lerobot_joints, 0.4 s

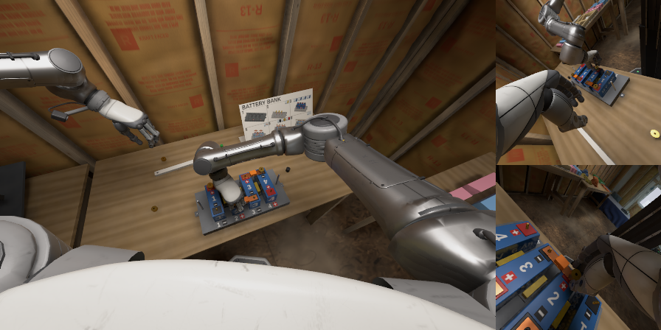R joints 74 6 -89 94 103 -96 -119, 380 84 132, -1 1 -100, -74 -68 0, 26, tips 15 30 135, 25 72 135, 7 72 135, -11 44 71. L joints 80 97 -89 113 137 -57 -74, 484 402 333, 0 -1 -100, -3 100 -1, 28, tips 15 -29 134, 26 -73 136, 7 -72 135, -11 -43 71. Torso joints 923. Base. Head 5 55. Camera 127 12 760, 57 5 -82, 9 -100 0
{"right_j1.pos": 74.0, "right_j2.pos": 5.8, "right_j3.pos": -88.9, "right_j4.pos": 94.3, "right_j5.pos": 102.6, "right_j6.pos": -96.1, "right_j7.pos": -119.2, "right_grip.pos": 25, "right_thumb_x.pos": 15.1, "right_thumb_y.pos": 29.6, "right_thumb_z.pos": 134.5, "right_index_x.pos": 25.5, "right_index_y.pos": 71.7, "right_index_z.pos": 135.5, "right_middle_x.pos": 7.0, "right_middle_y.pos": 71.7, "right_middle_z.pos": 135.1, "right_ring_x.pos": -11.2, "right_ring_y.pos": 43.8, "right_ring_z.pos": 70.8, "left_j1.pos": 79.6, "left_j2.pos": 96.8, "left_j3.pos": -89.4, "left_j4.pos": 113.5, "left_j5.pos": 136.9, "left_j6.pos": -56.8, "left_j7.pos": -74.3, "left_grip.pos": 27, "left_thumb_x.pos": 15.0, "left_thumb_y.pos": -28.8, "left_thumb_z.pos": 134.0, "left_index_x.pos": 26.0, "left_index_y.pos": -73.1, "left_index_z.pos": 135.5, "left_middle_x.pos": 6.9, "left_middle_y.pos": -72.4, "left_middle_z.pos": 135.0, "left_ring_x.pos": -10.8, "left_ring_y.pos": -43.4, "left_ring_z.pos": 71.0, "t1.pos": 922.9, "forward.pos": 0.0, "left.pos": 0.0, "turn_left.pos": 0.0, "pan.pos": 5.3, "tilt.pos": 55.1}

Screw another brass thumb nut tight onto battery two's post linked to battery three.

{"right_j1.pos": 73.9, "right_j2.pos": 5.1, "right_j3.pos": -89.5, "right_j4.pos": 93.8, "right_j5.pos": 101.9, "right_j6.pos": -96.4, "right_j7.pos": -119.8, "right_grip.pos": 2, "right_thumb_x.pos": 18.0, "right_thumb_y.pos": 57.2, "right_thumb_z.pos": 125.2, "right_index_x.pos": 24.1, "right_index_y.pos": 56.9, "right_index_z.pos": 131.6, "right_middle_x.pos": 6.0, "right_middle_y.pos": 57.9, "right_middle_z.pos": 130.4, "right_ring_x.pos": -11.2, "right_ring_y.pos": 43.8, "right_ring_z.pos": 68.8, "left_j1.pos": 79.6, "left_j2.pos": 96.8, "left_j3.pos": -89.4, "left_j4.pos": 113.4, "left_j5.pos": 137.0, "left_j6.pos": -56.8, "left_j7.pos": -74.4, "left_grip.pos": 27, "left_thumb_x.pos": 14.9, "left_thumb_y.pos": -29.0, "left_thumb_z.pos": 134.0, "left_index_x.pos": 26.0, "left_index_y.pos": -73.0, "left_index_z.pos": 135.5, "left_middle_x.pos": 7.2, "left_middle_y.pos": -73.0, "left_middle_z.pos": 135.2, "left_ring_x.pos": -10.8, "left_ring_y.pos": -43.6, "left_ring_z.pos": 70.7, "t1.pos": 923.0, "forward.pos": 0.0, "left.pos": 0.0, "turn_left.pos": 0.0, "pan.pos": 5.4, "tilt.pos": 55.1}
